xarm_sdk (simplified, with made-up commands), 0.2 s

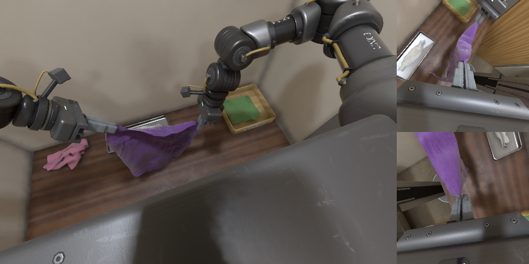R 394 -130 278, -9 34 -94, 98 -15 -14, 2. L 393 120 423, -1 -62 -79, -92 -31 25, 2. Base. Camera 110 -21 821, 43 -16 -89, -34 -94 0
right.set_servo_cartesian([394.5, -129.6, 278.1, -171.4, -18.4, 78.6])
right.set_gripper_position(16)
left.set_servo_cartesian([393.1, 120.3, 423.4, 162.3, -34.3, -61.0])
left.set_gripper_position(14)
base.move(0.0, 0.0, 0.0)

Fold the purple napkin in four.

right.set_servo_cartesian([384.7, -137.3, 292.4, -169.4, -13.6, 81.2])
right.set_gripper_position(23)
left.set_servo_cartesian([383.9, 125.7, 412.5, 160.1, -35.3, -63.2])
left.set_gripper_position(22)
